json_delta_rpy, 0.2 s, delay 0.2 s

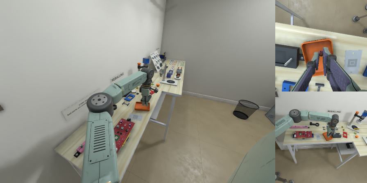R 698 -422 54, 0 0 -100, -67 75 0, 9. Base. Camera 232 -49 521, 72 -46 -52, -54 -84 0

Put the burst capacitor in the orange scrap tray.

{"arm": {"position": {"x": 0.2, "y": 0.0, "z": -6.2}, "grip": 0.16}}
